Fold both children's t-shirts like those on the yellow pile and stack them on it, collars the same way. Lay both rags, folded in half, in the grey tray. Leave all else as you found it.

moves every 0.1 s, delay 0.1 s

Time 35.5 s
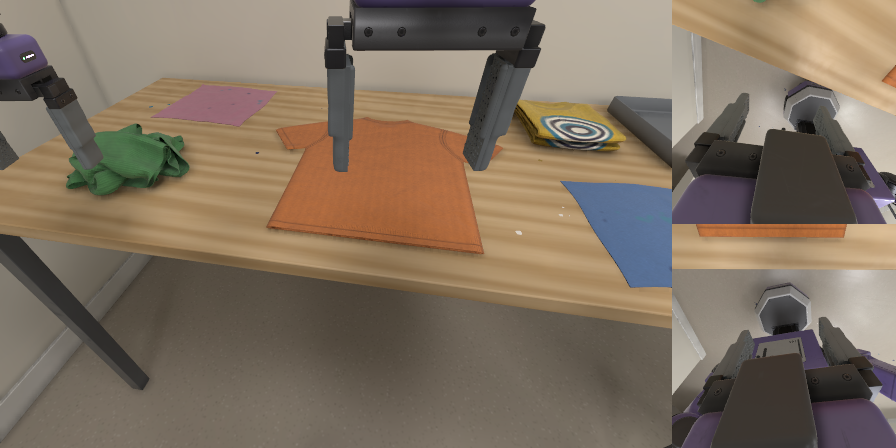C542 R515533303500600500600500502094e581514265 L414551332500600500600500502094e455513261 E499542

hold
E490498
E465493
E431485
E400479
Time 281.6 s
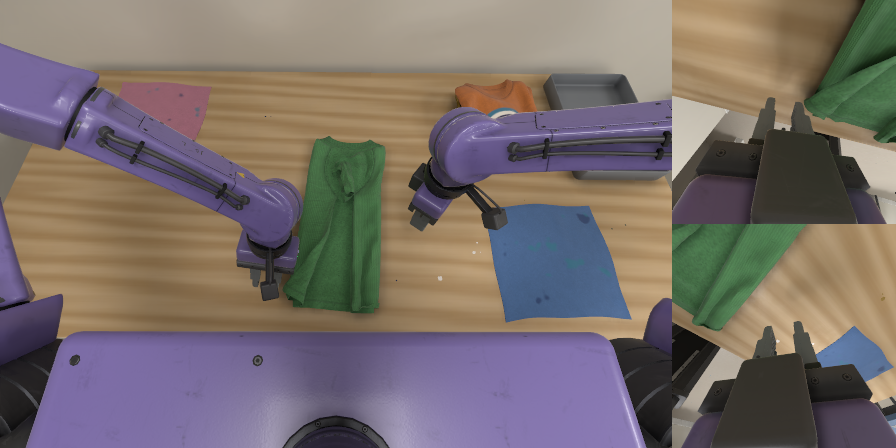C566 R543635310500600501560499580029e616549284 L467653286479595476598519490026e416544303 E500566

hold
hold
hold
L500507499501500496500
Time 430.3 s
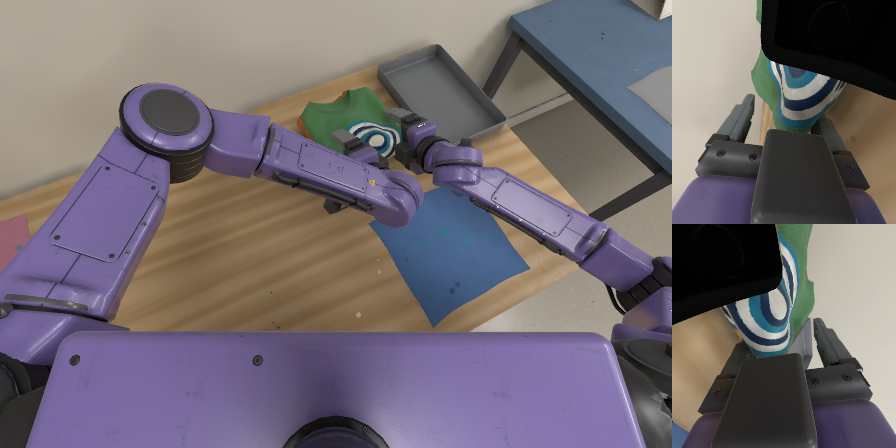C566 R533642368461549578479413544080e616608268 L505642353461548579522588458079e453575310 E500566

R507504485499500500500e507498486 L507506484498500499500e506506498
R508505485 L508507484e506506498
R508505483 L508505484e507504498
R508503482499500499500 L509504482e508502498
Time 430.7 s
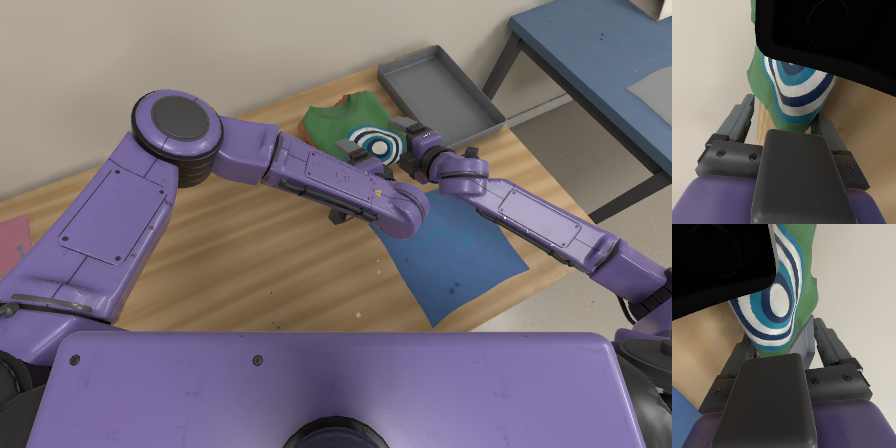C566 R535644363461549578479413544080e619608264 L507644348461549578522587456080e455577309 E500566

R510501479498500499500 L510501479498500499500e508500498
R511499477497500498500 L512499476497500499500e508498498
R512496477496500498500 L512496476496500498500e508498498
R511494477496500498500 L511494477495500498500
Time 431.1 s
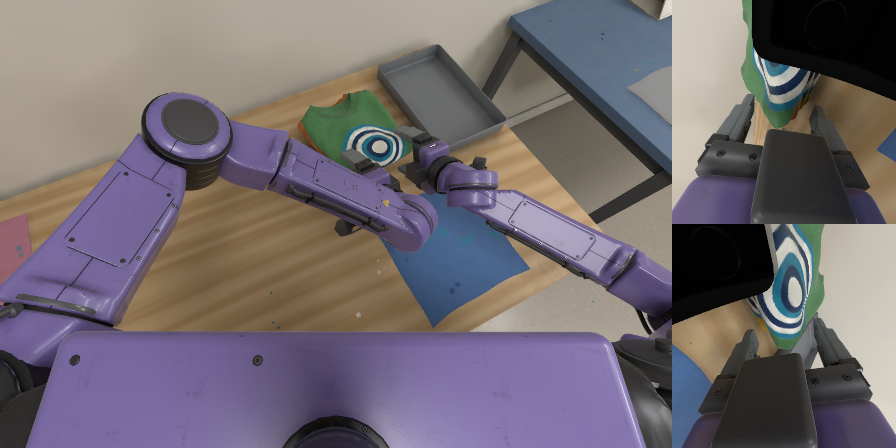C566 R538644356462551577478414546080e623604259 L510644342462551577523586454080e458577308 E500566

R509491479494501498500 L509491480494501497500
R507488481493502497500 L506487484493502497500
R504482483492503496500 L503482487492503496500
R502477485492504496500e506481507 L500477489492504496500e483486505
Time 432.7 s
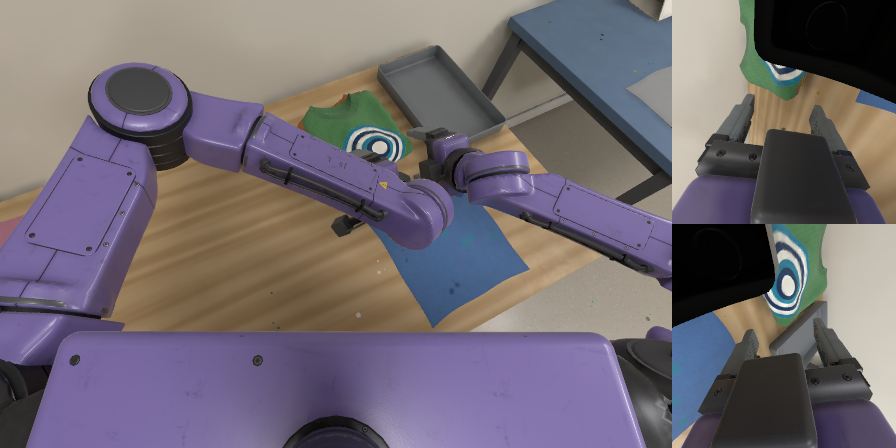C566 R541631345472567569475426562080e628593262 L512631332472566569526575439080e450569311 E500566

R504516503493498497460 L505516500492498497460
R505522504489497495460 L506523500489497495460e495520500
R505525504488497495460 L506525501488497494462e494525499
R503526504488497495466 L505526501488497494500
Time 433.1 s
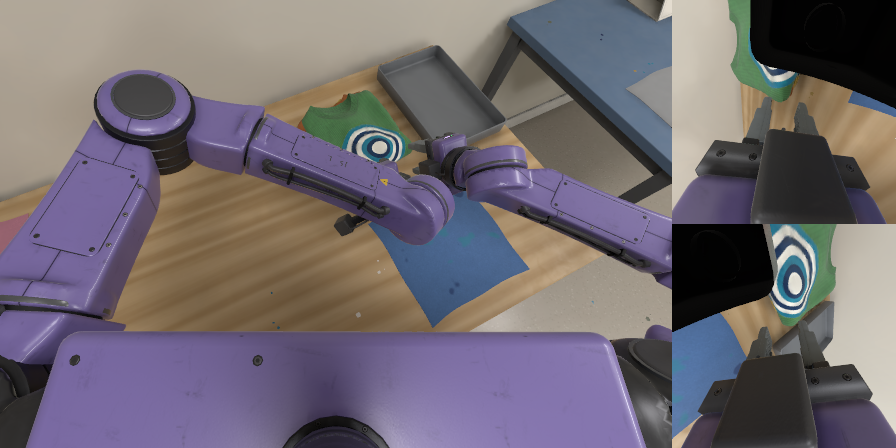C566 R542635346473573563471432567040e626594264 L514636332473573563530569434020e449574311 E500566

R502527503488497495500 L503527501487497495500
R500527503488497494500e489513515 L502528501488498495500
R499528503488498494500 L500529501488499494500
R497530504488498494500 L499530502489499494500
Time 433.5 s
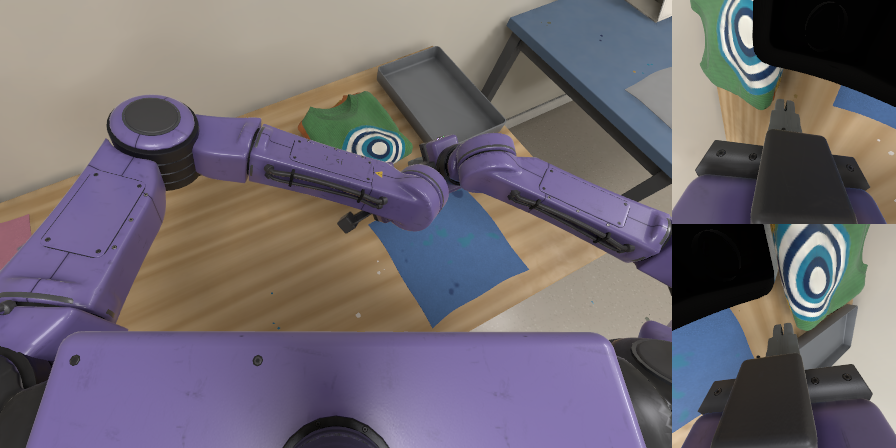C566 R543645347475582551465443574003e623597269 L515645332475582551536557426002e447581310 E500566

R496530506488499495500 L499529503489499494500e488523496
R496528506489499495500 L498528504489499494500
R496526507489499495500 L498526504489499494500
R496522509492499496500e482512516 L496523507492500496500
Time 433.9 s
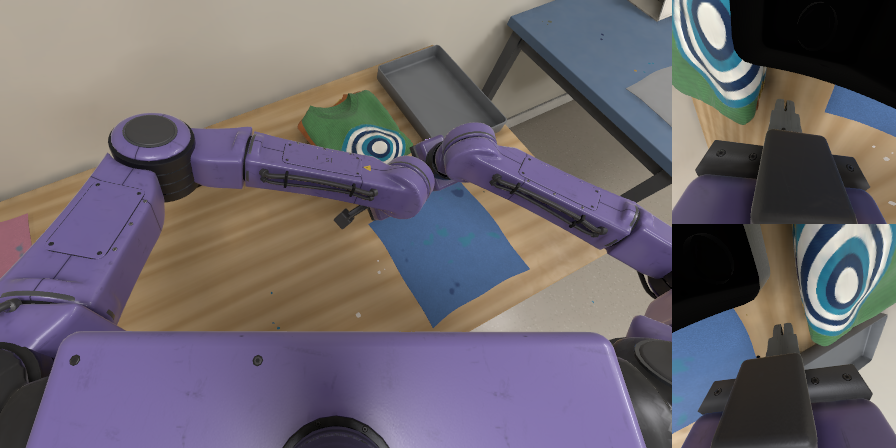C566 R542653348479589541461454580003e619600273 L515653333479589542539546421002e444586309 E500566

R495519511495500497500 L495520509495500497500
R494515513 L494516512
R493512513499500499500 L493511514498500499500
R493507513 L493507514
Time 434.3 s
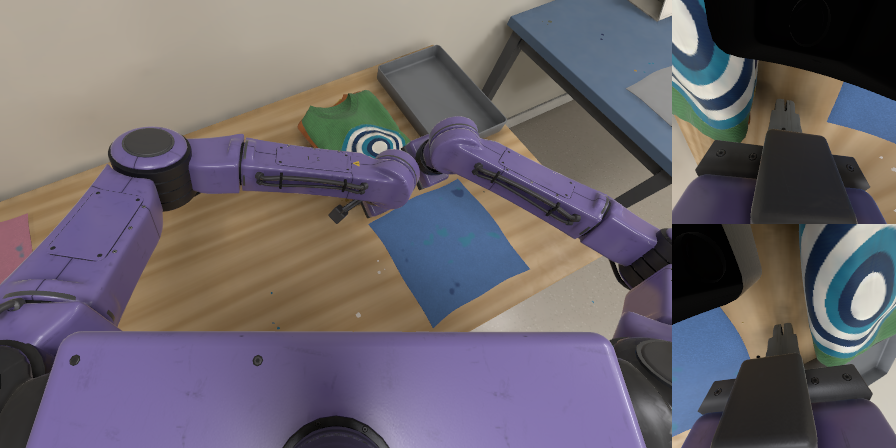C566 R540660352483592534459462583003e613604279 L513660336483592535541539418002e441590308 E500566

R493503513 L493503514
R494500513 L493501512e495503499
R494500512 L494500512
R494500511 L494500511
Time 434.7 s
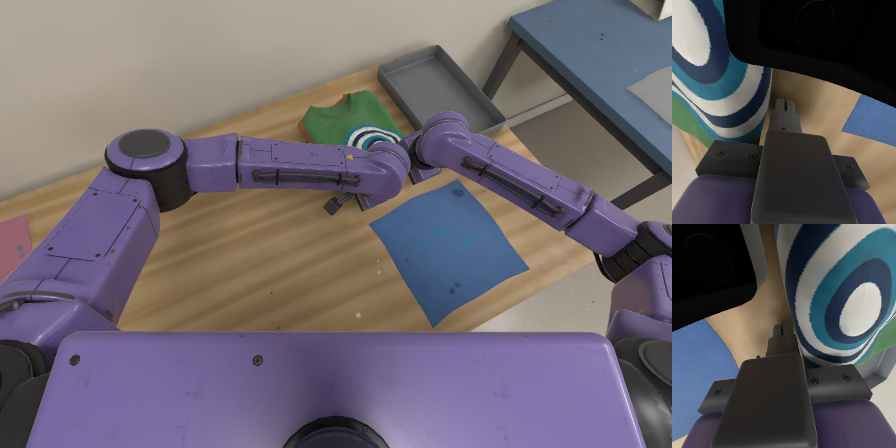C566 R538661356483593534459462583003e610604281 L511661340483593534541538417002e440590308 E500566

R494500511 L495500511
R495499511e491504507 L495500510
R495499510 L495499510
R495500509 L495499509
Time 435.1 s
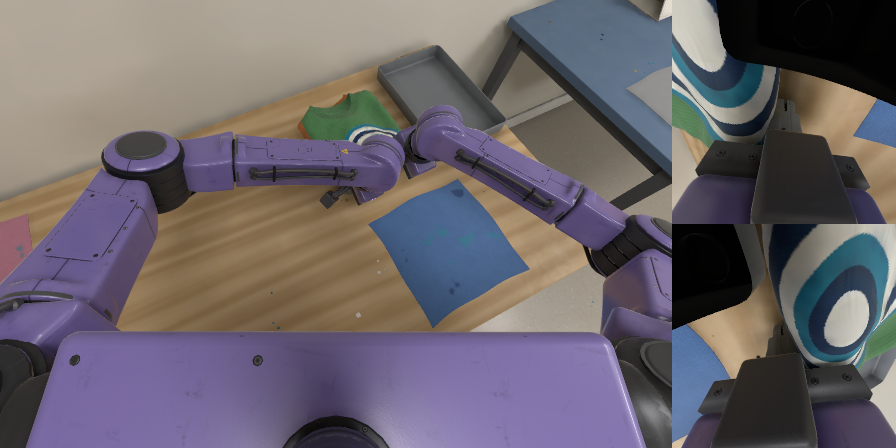C566 R537661359483593534459462583003e607605284 L509661344483593534542537417002e439591308 E500566

R496500508 L495499509
R496501508 L496500508
R496501508 L496500508
R496501508 L497500507
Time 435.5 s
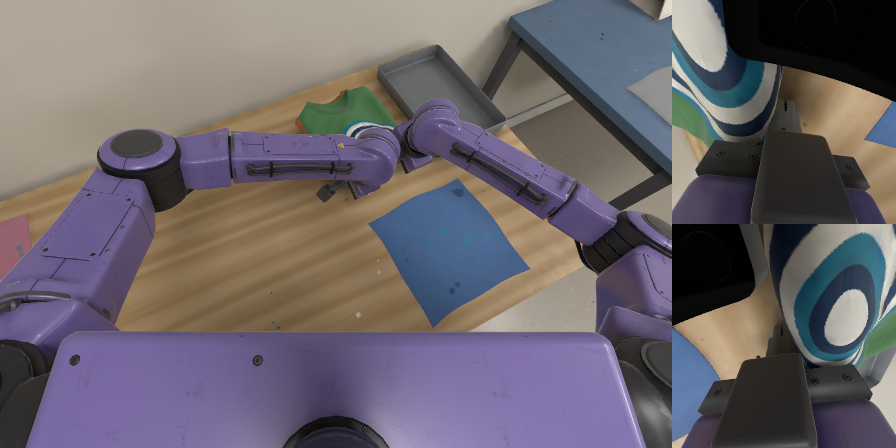C566 R535661362483592534459462583002e605605286 L508661347483593534542538417002e438590308 E500566

R497501507 L497500507
hold
hold
L499501501
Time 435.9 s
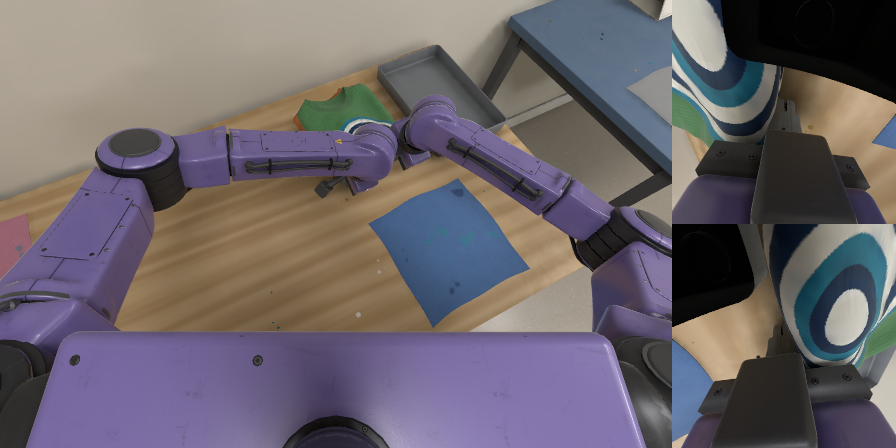C566 R534661364483592534459462583003e604605287 L507661349483593534541538417002e438590308 E500566

hold
hold
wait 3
R504499491499500500528 L504499491500500500528e502502499
R509498482e514499488 L509498481e504502499
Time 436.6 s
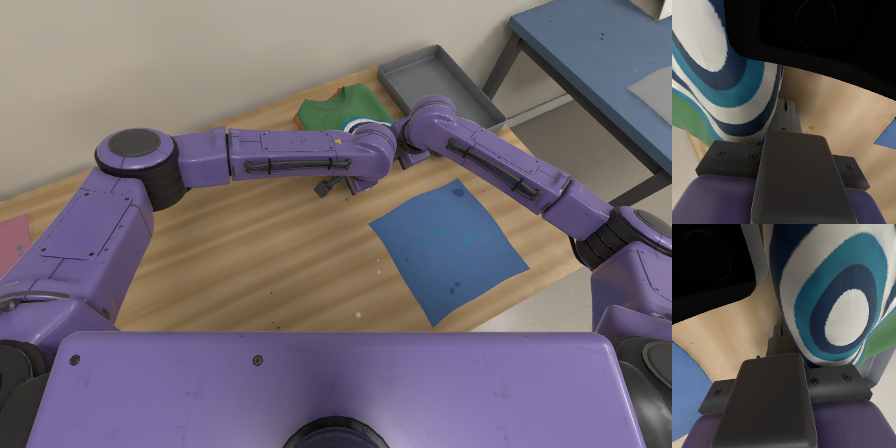C566 R535661364483593534459462583017e604605287 L507661349483593534541538417019e437590308 E500566

R512495474e520497483 L514495473e506500500
R515493471e522496481 L515494470e507499501
R514490472 L514490474e507496501
R512487475 L511487478e506493502
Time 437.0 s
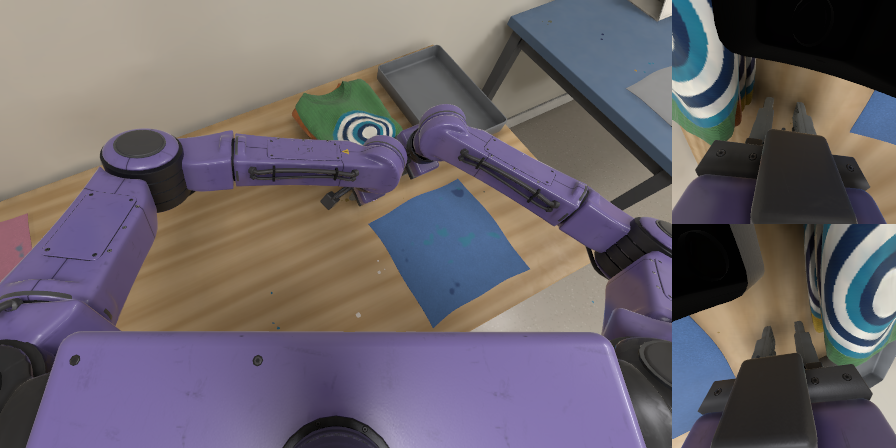C566 R539659356483593534459462583031e610604281 L511659340483593534541538417030e439590308 E500566

R510482477498502499500 L507482481497502499500e500493502
R510475479495504498500 L505475482495504498500
R510465481493506497500 L501465482493505497500
R510459482492506496500 L498459483493506497500e484480504
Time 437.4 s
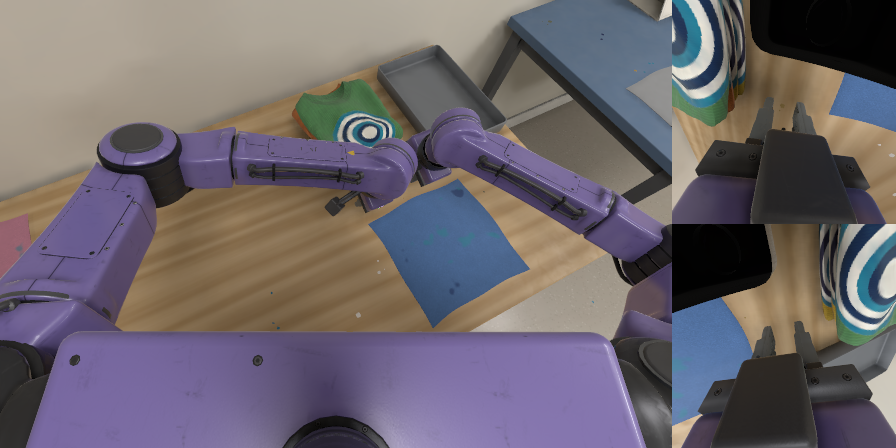C566 R542652348485594531461466586031e615600278 L513652334486594531539534414030e438587309 E500566

R509457483492506496500 L494458485492506497500e481481503
R508460484492506497500 L491461486492506497500e480483502
R507467484493507497500 L487467489493506498500e480484501
R508473484493507498500 L485473491494507498500e477489499
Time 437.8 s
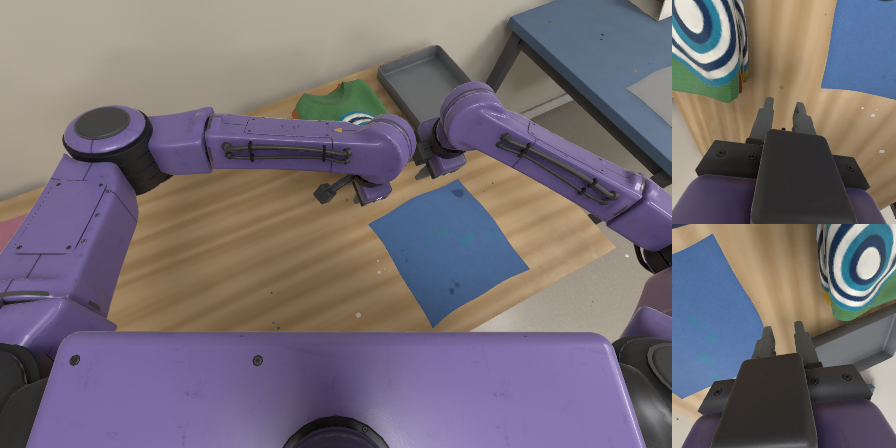C566 R545639343491597524466474591031e618593280 L511639329491597524534525410030e432581310 E500566

R506478482494507498500 L482478492495507499500
R506480482495507499500 L479481492495507499500
R504482481495507499500 L476482492495507500500
R504482481495507499500e504490499 L473482492495507500500e471493494
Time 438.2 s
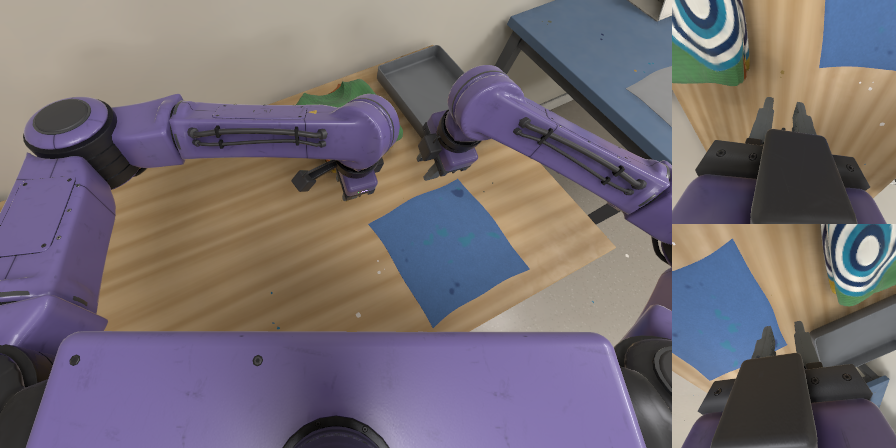C566 R547632337494598519474480594031e619589280 L505633327494598519527520406030e424578309 E500566

R502484480495507499500 L470483492495507500500e469494492
R501484480495507499500 L467485492495507499500e466497489
R500485480495507499500 L464486492495507499500e462496486
R499486480494507499500 L461487492495507499500e462495484
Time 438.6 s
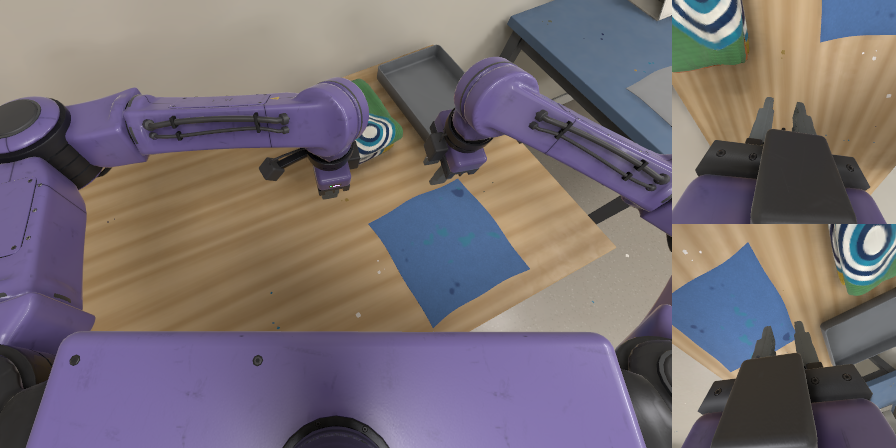C566 R548627331496599514481485597031e621586280 L494627324497599514520515403030e413576306 E500566

R498488479494507499500 L458488493495507500500e460497481
R497489479494507499500 L455489493495507500500e458498477
R496489479495507499500 L452489494495507500500e457499473
R495491478495507499500 L449491495494507500500e458498470
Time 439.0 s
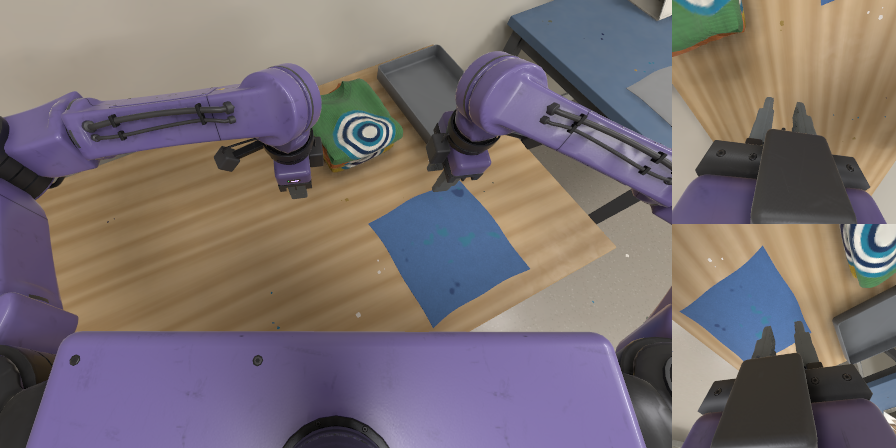C566 R547623324498600508488491599031e621582280 L480623322498600509512509401030e400575299 E500566

R495493477495507499500 L446493496494507500500e456500465
R494494477495507499500 L443494497495507499500
R493496478495507499500 L440496498495507499500
R493497479495507499500 L441497498495506500500
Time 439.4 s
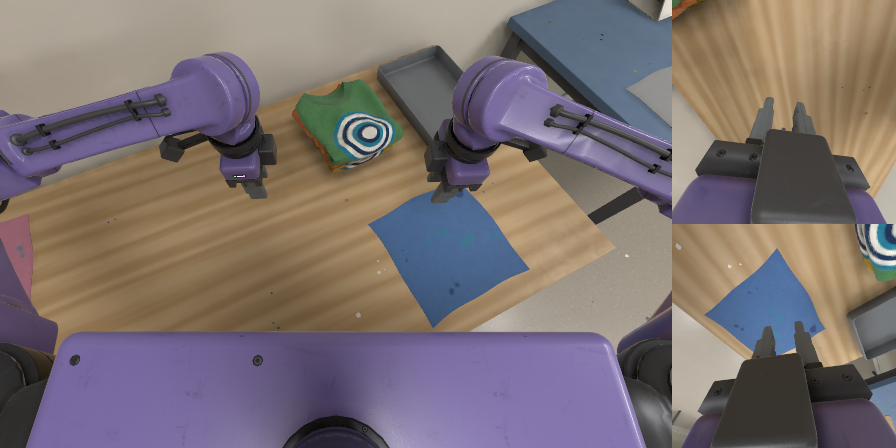C566 R545621317499600503496497600031e621580281 L463622321500600504504504400030e386575286 E500566

R494498484 L456499499496505500500
hold
L491500500
hold
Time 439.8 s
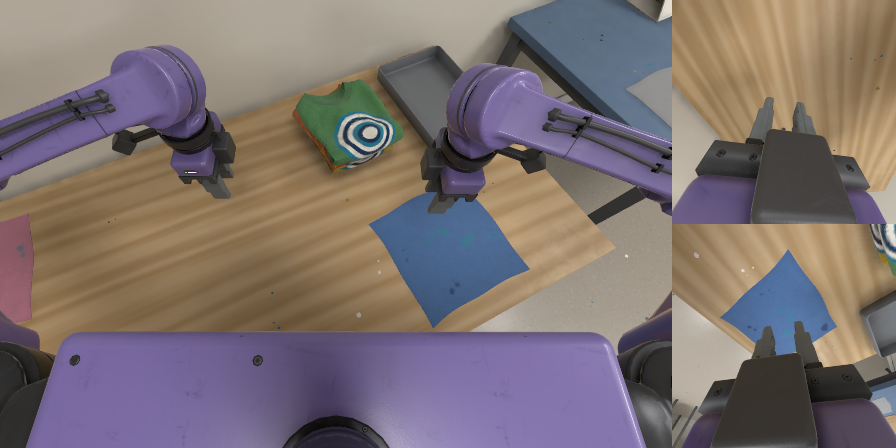C566 R544621313500600501500499600031e621579282 L452621321501600500500500400030e380574278 E500566

hold
R500500500
B497500498
B490500492
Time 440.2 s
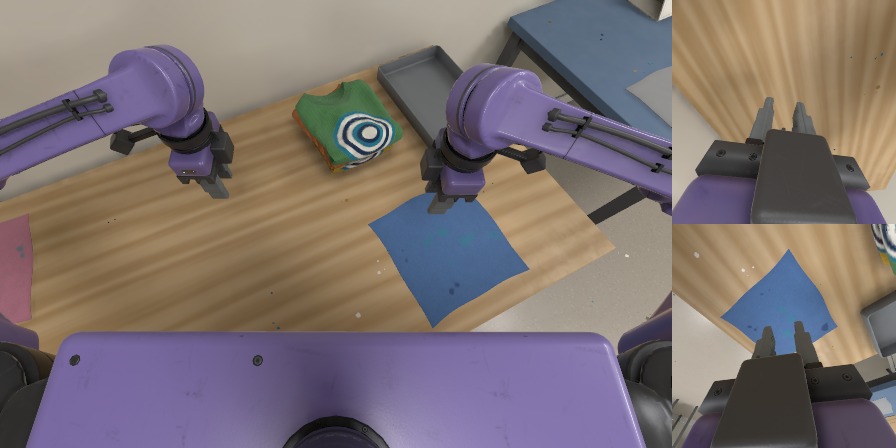C567 R544621313500600500500500600031e621579282 L452621321500600500500500400030e379574278 E500566

B478500485
B467500479
B456500476
R500498496 L500498497 B447501468
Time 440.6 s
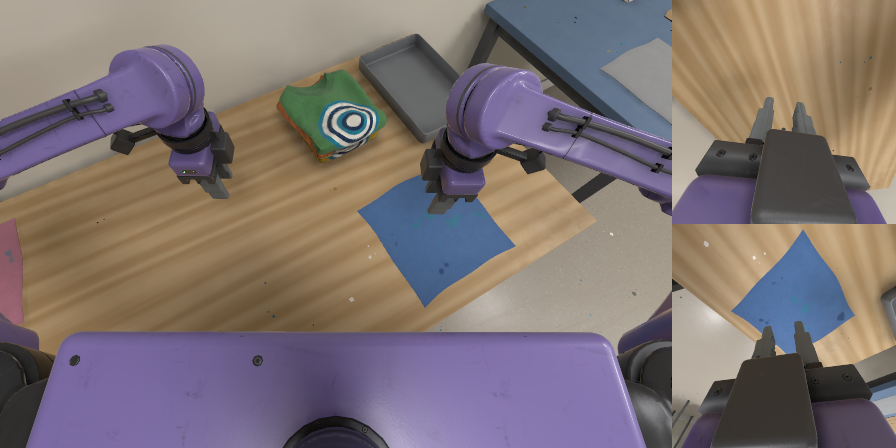C567 R544621313500600500500500600031e620579281 L451621320500600500500500400030e379574278 E500566

B440501461
B436501455
B433502452
B431502449
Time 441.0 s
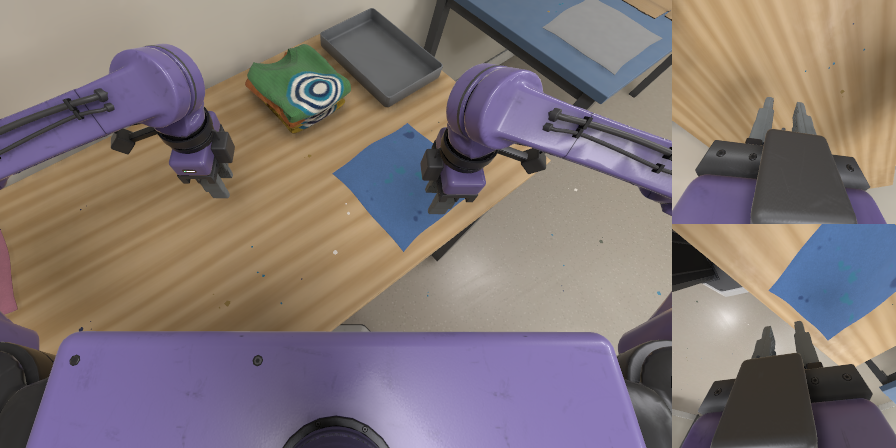C566 R544621313500600500500500600031e619579287 L452621321500600500500500400030e378574279 E500566

L500500499 B432502450
B435502452
B440502453
B447501459
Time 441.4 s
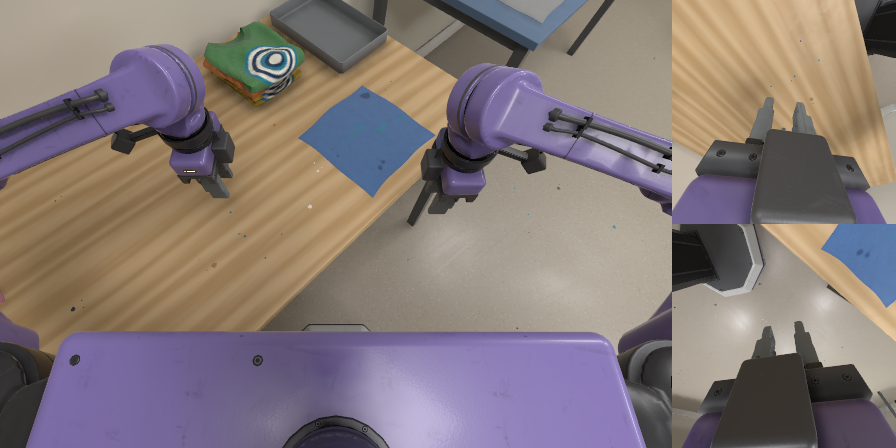C566 R544621313500600501500499600031e621579282 L452621321500600500500500400030e379574279 E500566

B456501466
B466500473
L499501502500500500500 B477500481
B489500490
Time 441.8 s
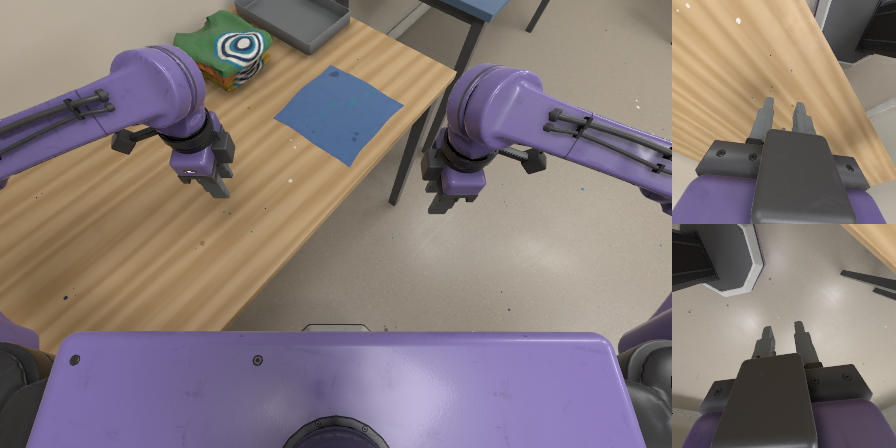C566 R544621313500600501500499600031e620579284 L452621321500600500500500400030e379574280 E500566

R499501503 L498501502 B497499497
B501499504
B501499511
B500499518
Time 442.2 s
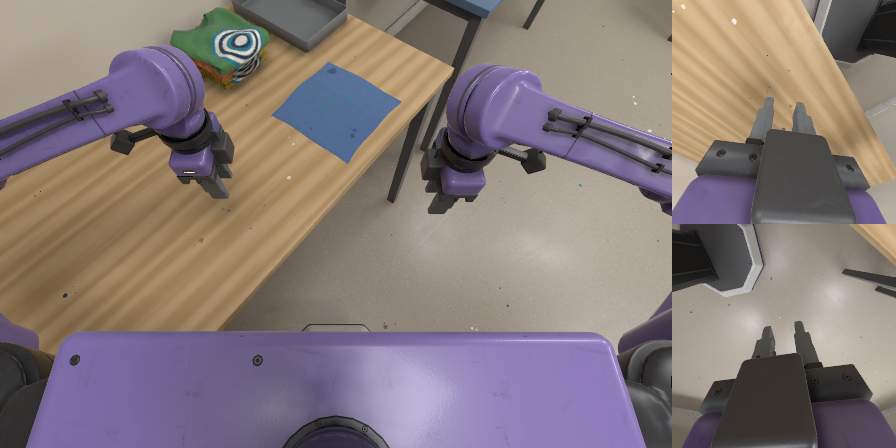C567 R544621313500600500500500600031e621579281 L451621320500600500500500400030e379574278 E500566

L500499499 B500499525
B500499532
L499500500 B500499538
R499500501 B500500543
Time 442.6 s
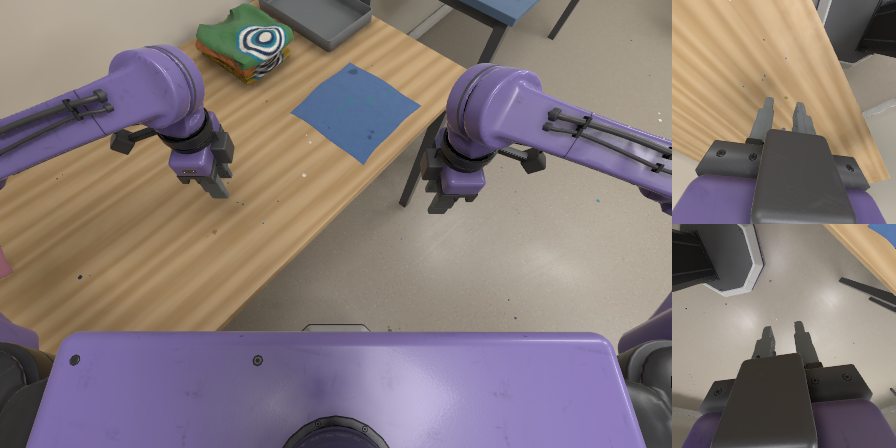C566 R544621313500600500500500600031e621579280 L452621321500600500500500400030e380574280 E500566

R499500500 B500500548
B500500554
L500500500500499500500 B500500559
L500500500 B500500563
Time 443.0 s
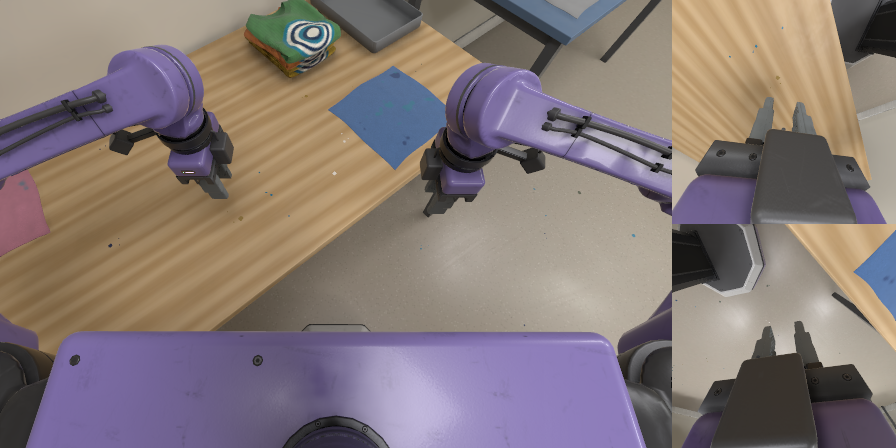C566 R544621313500600500500500600031e621579282 L451621321500600500500500400030e379574278 E500566

B500500568
B500500572
L499500499 B500500576
R499499500 Le501504500 B500500578
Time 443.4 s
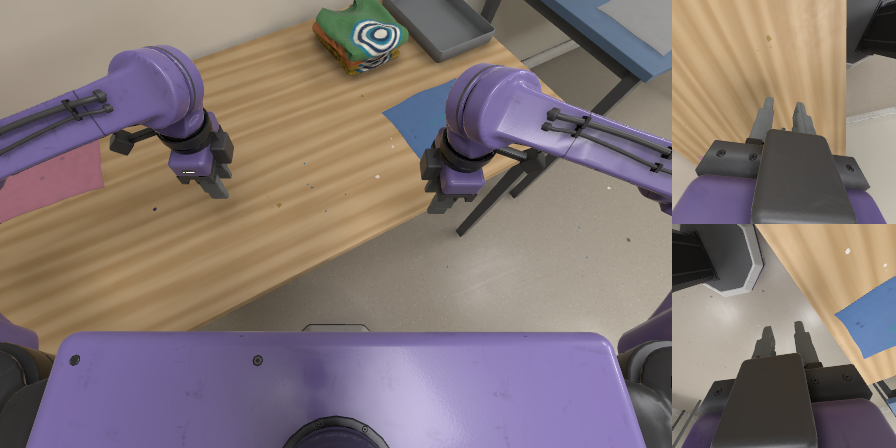C566 R544621313500600500500500600031e621579282 L451621320500600500501500400030e379574278 E500566

B500500581
B500500584
B500500586
B500500588
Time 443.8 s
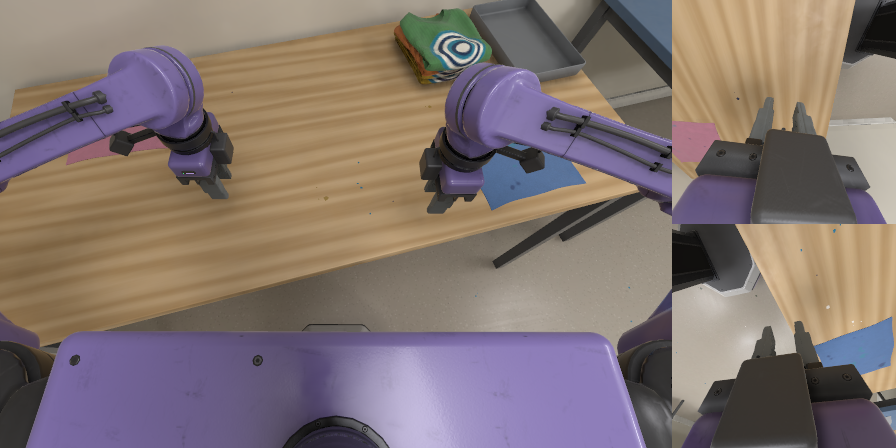C566 R543621313500600500500500600031e620579282 L451621320500600500501500400030e379575278 E500566

B500500589
B500500590
B500500589
B500500589
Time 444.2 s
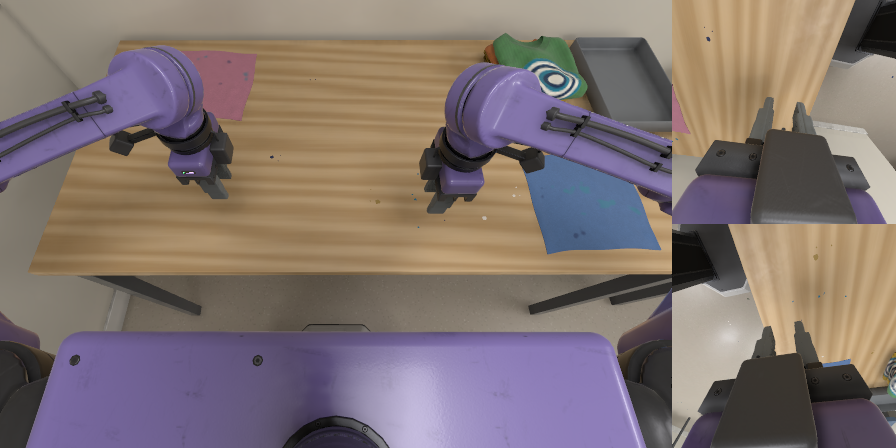C566 R543621313500600500500500600031e620579282 L451621320500600500501500400030e379575278 E500566

B500500589
B500500588
B500500586
B500500584
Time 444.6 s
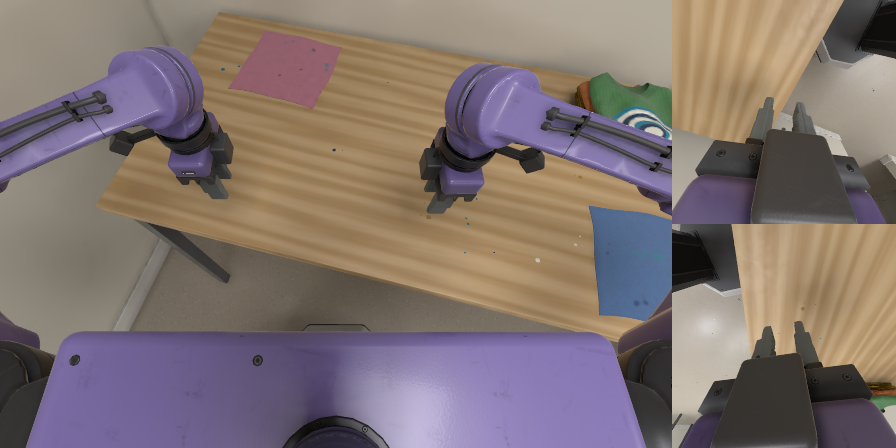C566 R543621313500600500500500600031e621579282 L451621320500600500501500400030e379575278 E500566

B500500581
B500500578
B500500575
B500500572
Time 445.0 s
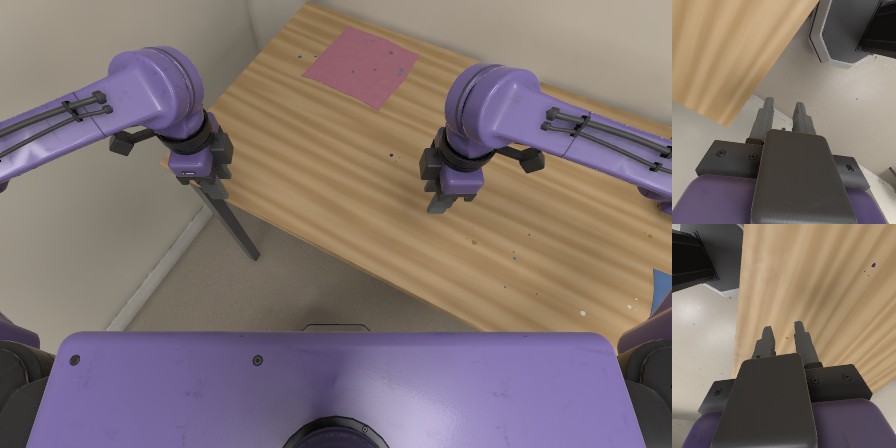C566 R543621313500600500500500600031e622579279 L451621320500600500501500400030e381575281 E500566

B500500568
B500500563
B500500558
B500500553
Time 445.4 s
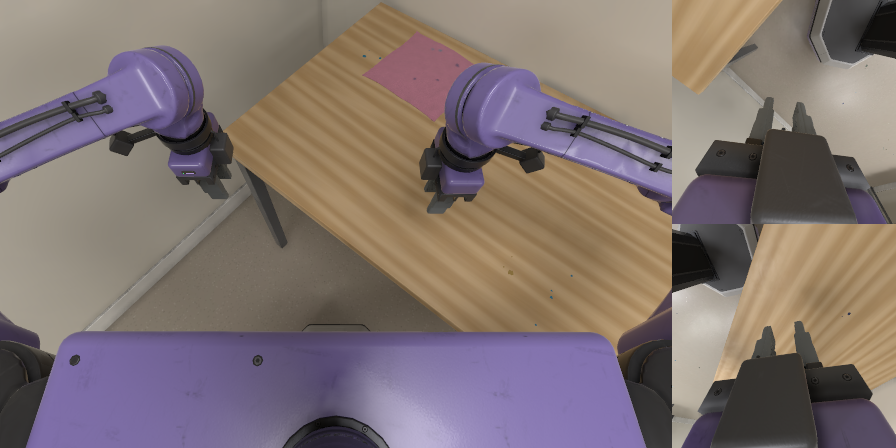C566 R543621313500600500500500600031e621579282 L451621320500600500501500400030e379575278 E500566

B500500548
L501500500 B500500542
R501500499 B500500537
B500500531
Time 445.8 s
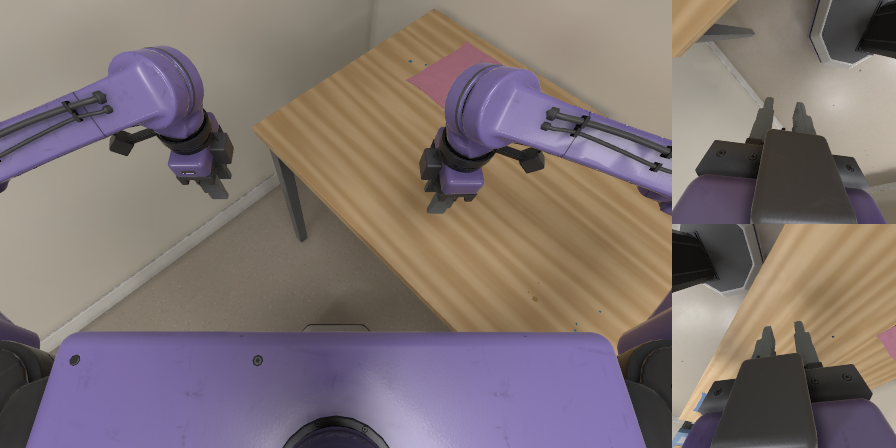C566 R543621313500600500500500600031e621579282 L451621320500600500501500400030e379575278 E500566

B500500525
B500500518
B500500512
R501500500 L501499501500501500500 B500500506
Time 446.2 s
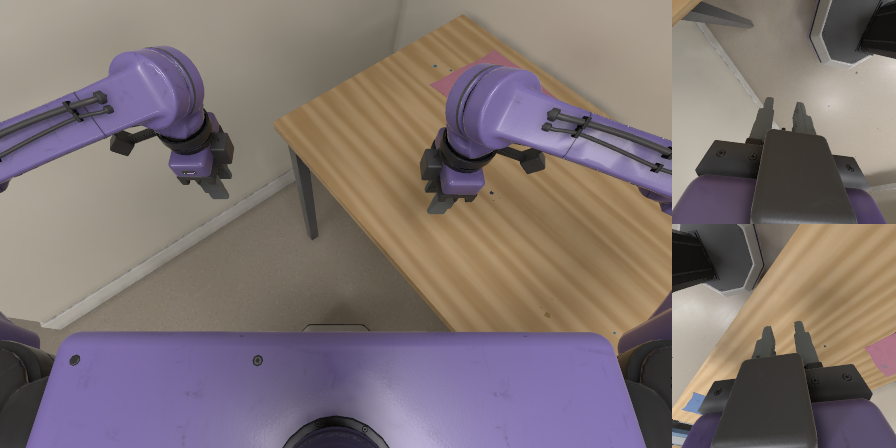C566 R544621313500600500500500600031e621579282 L451622321500600500501500400030e379575278 E500566

B504500498
B511499486
B522499472
B532498460
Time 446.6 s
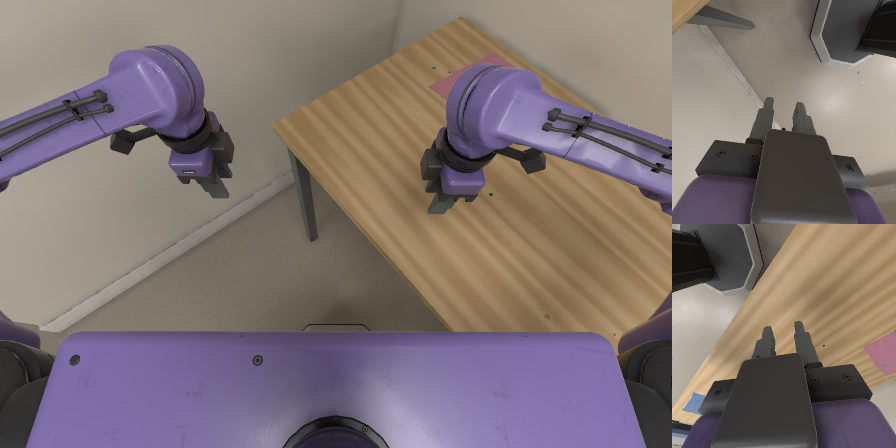C566 R544621314500600501500499600031e621579283 L452621321500600501500501400030e380575280 E500566

R502502503 L502502503 B541498450
B549497440
L502501501 B555496433
L502500501 B560496426
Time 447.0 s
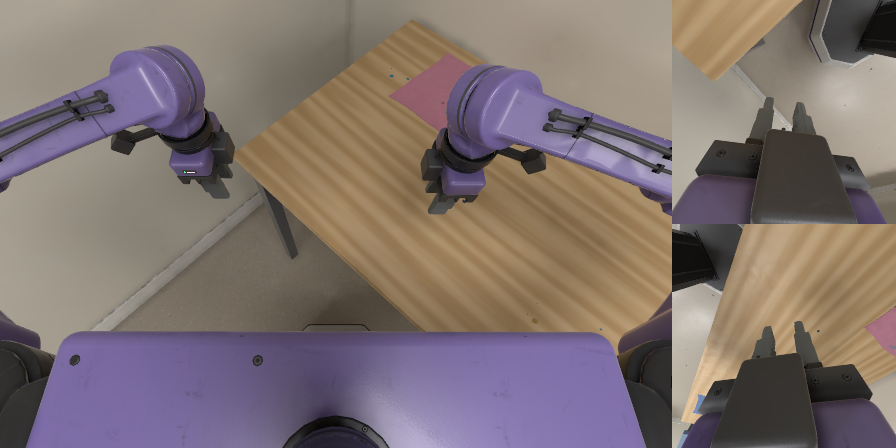C566 R544621313500600500500500600031e621579282 L452621321500600500500500400030e380575279 E500566

B563495424
B564495422
B563495422
B560496427
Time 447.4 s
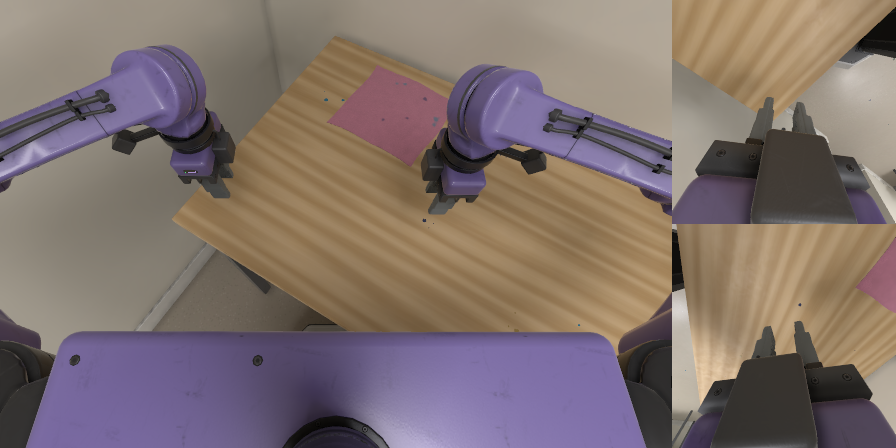C567 R544621313500600500500500600031e621579281 L452622321500600500500500400030e380575278 E500566

B555496432
B549497439
B541497448
B533498461
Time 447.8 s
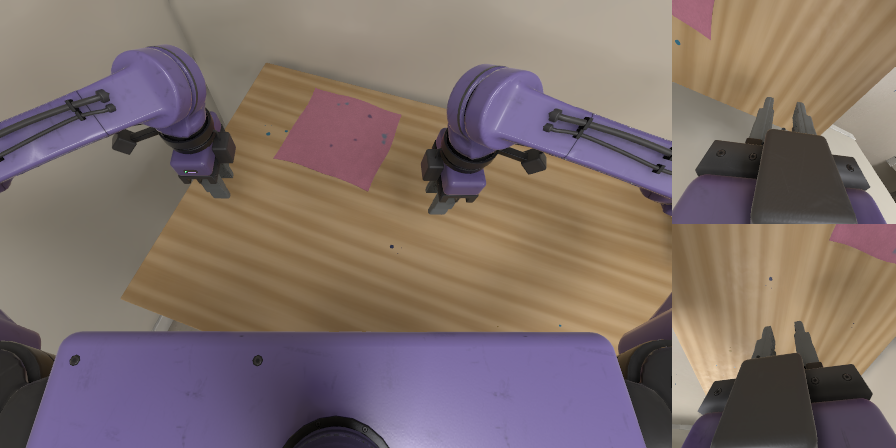C567 R544621313500600500500500600031e621579281 L452622321500600500500500400030e380575278 E500566

L499499498 B523499473
B512499487
R498499498 L497499497
hold
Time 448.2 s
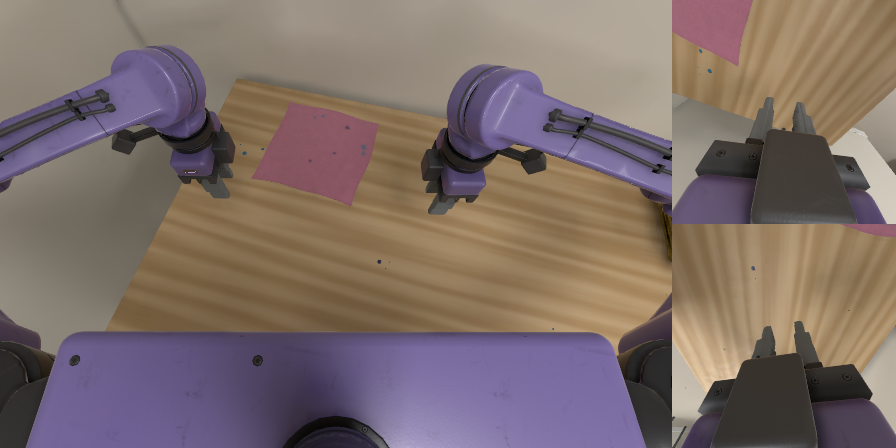C567 R544621313500600500500500600031e621579281 L452622321500600500500500400030e379575278 E500566

hold
hold
hold
hold
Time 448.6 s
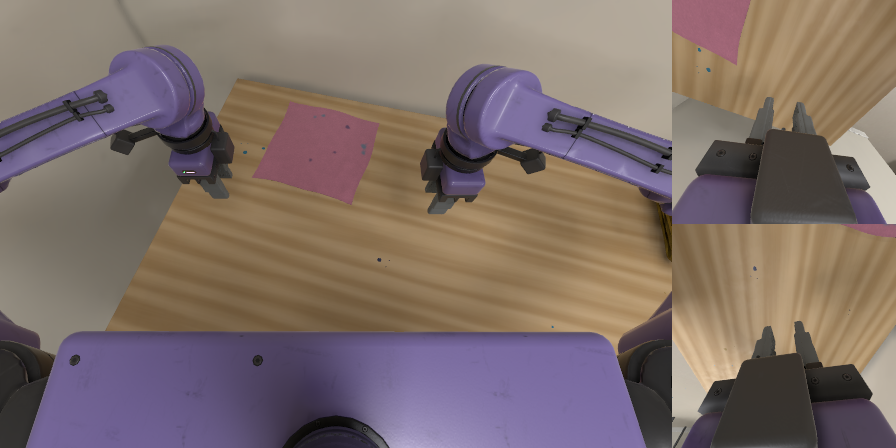C566 R544621313500600500500500600031e621579282 L451621321500600500500500400030e379575278 E500566

hold
hold
R485500518500502500500 L508500518500502500503 B500500500
R470502537500504500500 L517501536500504500500
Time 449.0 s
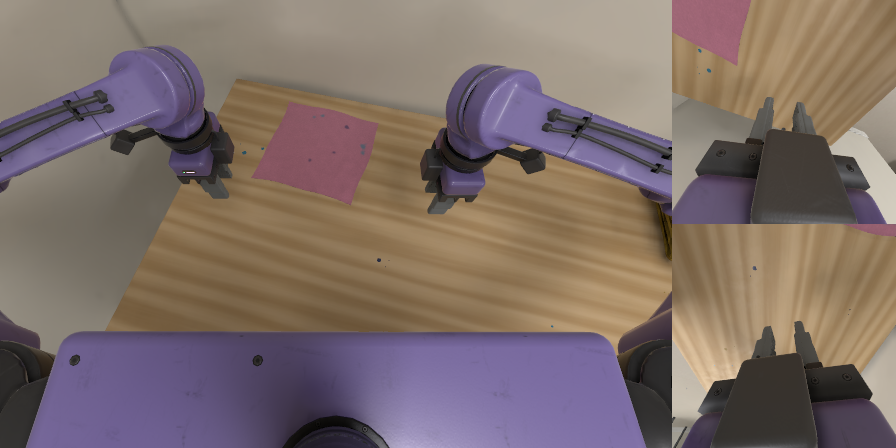C566 R543621314500600500501500600031e620579283 L452621322500600500500500400033e380575279 E500566

R458503552500505500500e455506545 L523503550500505500500e530507537
R455505556500506500500e450507544 L524506554500506500500e535508537
R456506554500506500500e450508538 L522507552500506500500e535510533
R458507550501506500500e451507532 L521507549501506500500e535510530
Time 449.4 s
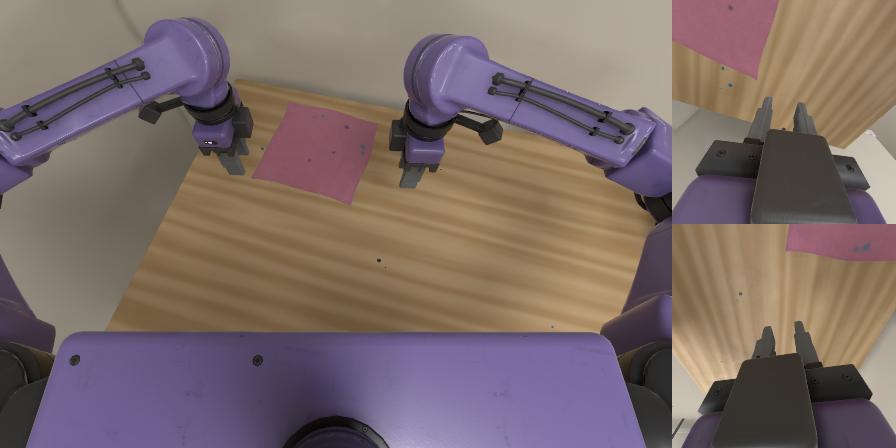C567 R530623330500600499507501600031e605580296 L459623337500600499493499400033e390577290 E500566

R462508546501506500500e453507527 L520508546501506500500e535510526
R464510544501506500500 L519510545501506500500e533509523
R468512542501506501500 L517512542501506500500e532509520
R472514539501506501500 L515514540501506500500e532509518
